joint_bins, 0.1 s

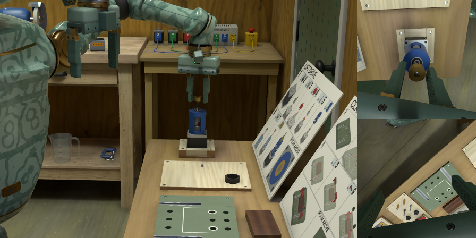R joints 141 9 -92 87 -91 118 -140, 411 17 338, 0 0 -100, 0 100 0, 110. L joints 32 112 -26 108 139 -96 141, 367 522 163, -1 -2 -100, -97 -25 1, 33. Torso joints 247. Base. Camera 1180 -915 565, -50 82 -27, 85 52 1

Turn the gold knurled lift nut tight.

128 128 128 128 128 128 128 255 128 128 128 128 128 128 128 0 128 128 128 128
